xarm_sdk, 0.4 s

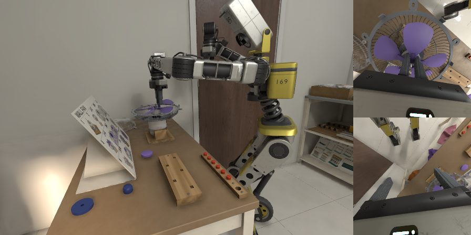R 275 48 343, 0 0 -100, 0 100 0, 110. L 516 203 198, 0 1 -100, -87 50 0, 13. Base. Camera 54 1016 371, 39 -88 -28, -92 -39 -6
right.set_servo_cartesian([275.2, 48.4, 342.8, 180.0, 0.0, 180.0])
right.set_gripper_position(850)
left.set_servo_cartesian([516.2, 202.8, 197.9, -179.9, 0.5, -120.0])
left.set_gripper_position(101)
base.move(0.0, 0.0, 0.0)

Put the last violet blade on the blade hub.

left.set_servo_cartesian([515.0, 203.2, 192.0, -180.0, 0.5, -121.5])
left.set_gripper_position(0)
